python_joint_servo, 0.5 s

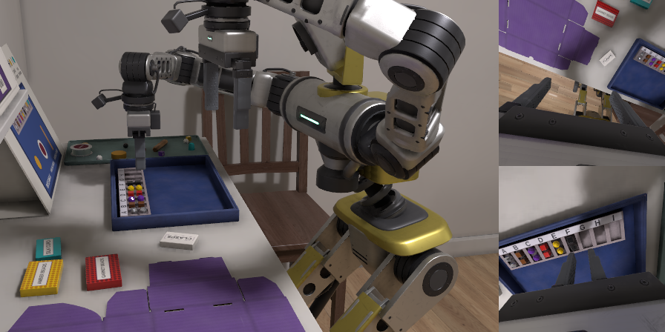R joints 102 49 -88 107 -79 98 -107, 421 -197 59, 1 0 -100, -23 -97 0, 24. L joints 145 41 -108 91 -49 108 -130, 379 205 263, 0 0 -100, 0 -100 0, 110. Torso joints 226. Base. Camera 674 960 456, -39 -86 -33, -92 40 2
right.servo_j([1.781, 0.847, -1.539, 1.868, -1.386, 1.706, -1.871])
right.gripper.move(0.024)
left.servo_j([2.522, 0.710, -1.894, 1.583, -0.858, 1.887, -2.270])
left.gripper.move(0.110)
torso.move(0.226)
base.move(0.000, 0.000, 0.000)

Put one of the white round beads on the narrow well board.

right.servo_j([1.845, 1.199, -1.544, 2.086, -1.348, 1.767, -1.647])
left.servo_j([2.521, 0.711, -1.894, 1.587, -0.858, 1.885, -2.269])
torso.move(0.227)
